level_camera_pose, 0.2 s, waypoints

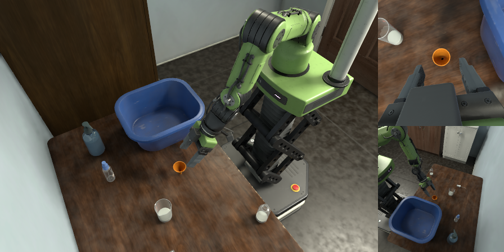R -31 821 573, -54 82 -17, -31 0 95, 70. Camera 925, -3 76 65, 100 3 0
R492705393446582483469500595070

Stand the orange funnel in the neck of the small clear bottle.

R492707393445582483469499595067
